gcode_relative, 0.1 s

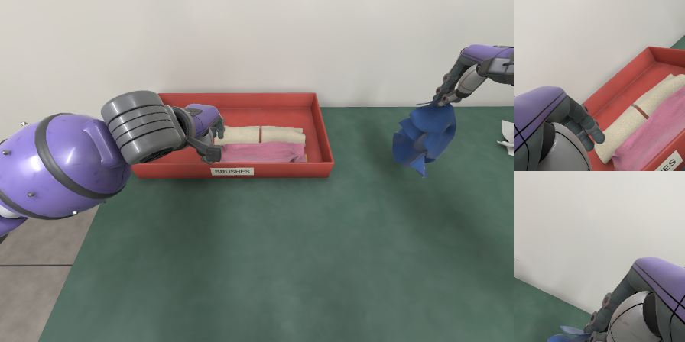R 519 -368 276, 23 -4 -97, 96 -17 24, 0, tips 16 37 125, 22 49 125, 6 49 126, -13 47 121. L 469 94 187, 17 -3 -99, -96 20 -17, 50, tips 15 -14 124, 21 -79 125, 4 -79 125, -13 -79 122. Base. Head 0 54. Camera 140 0 549, 59 0 -81, 0 -100 0

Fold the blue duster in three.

T1 G91 G1 X-4.9 Y8.8 Z15.0 A-0.2 B-1.2 C0.6 S0.0
T2 G91 G1 X0.0 Y0.0 Z0.0 A0.0 B0.0 C0.0 S50.3
